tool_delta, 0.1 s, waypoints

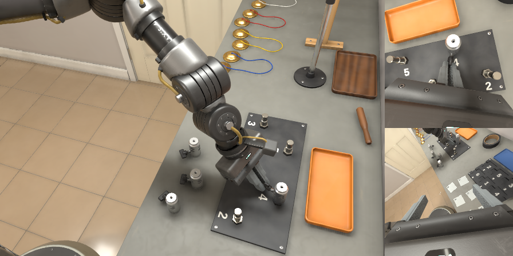R -249 400 -34, 38 64 67, 76 19 -62, 110. L 102 622 346, 45 87 -20, -67 18 -72, 7. Camera 658, -7 77 64, 100 9 0

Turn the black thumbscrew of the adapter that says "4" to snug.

R500500500 L500500500533500517502
